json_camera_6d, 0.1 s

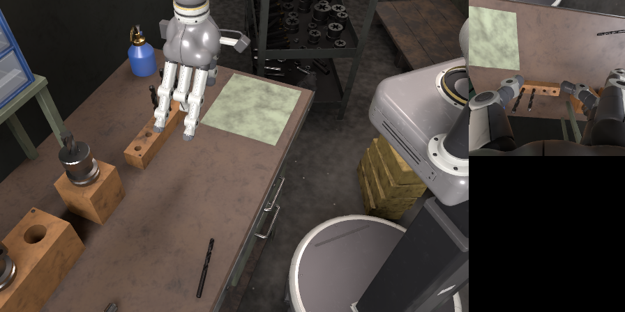R -72 -128 799, 0 65 76, -34 72 -61, 70, tips 0 -58 176, 30 119 162, 0 36 165, -30 119 162. Camera 1614, 0 -65 -76
{"arm": {"position": [-0.072, -0.128, 0.799], "rotation": [0.939, 0.263, -0.220, -0.343, 0.716, -0.608], "gripper": 0.070, "thumb": [0.000, -0.058, 0.176], "index": [0.030, 0.119, 0.162], "middle": [0.000, 0.036, 0.165], "ring": [-0.030, 0.119, 0.162]}}

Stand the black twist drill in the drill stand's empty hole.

{"arm": {"position": [-0.070, -0.095, 0.792], "rotation": [0.982, 0.146, -0.124, -0.191, 0.743, -0.641], "gripper": 0.053, "thumb": [0.000, -0.048, 0.174], "index": [0.030, 0.124, 0.157], "middle": [0.000, 0.026, 0.160], "ring": [-0.030, 0.124, 0.157]}}
